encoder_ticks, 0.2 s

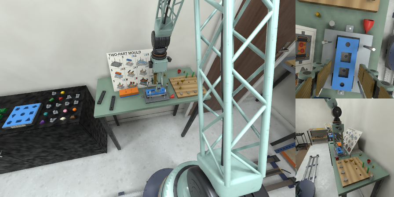R joints 0 33 120 0 27 90, 680 1 110, 1 0 -100, -100 0 -1, 66. Torso joints 161. Camera 55 195 726, 63 -13 -76, -20 -98 0
2047,2428,3409,2048,2351,3074,66,161

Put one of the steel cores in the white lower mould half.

2065,2405,3383,2049,2405,3055,33,161
